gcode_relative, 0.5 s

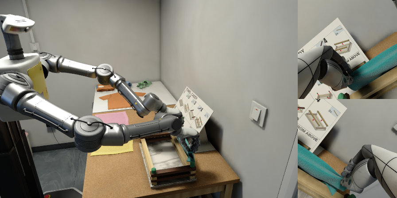R 850 -307 143, 20 0 -98, 98 0 20, 2, tips 16 35 134, 23 53 135, 6 53 137, -11 51 131. L 844 -109 142, 20 1 -98, -98 0 -20, 3, tips 17 -43 133, 24 -62 135, 7 -61 137, -11 -55 131. Base. Camera 492 -1099 771, 17 90 -39, 98 -20 -2

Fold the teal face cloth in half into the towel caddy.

T1 G91 G1 X-25.8 Y0.2 Z-14.3 A-0.1 B-2.1 C-0.1 S0.0
T2 G91 G1 X-26.2 Y0.5 Z-15.1 A0.0 B-2.2 C0.0 S0.1
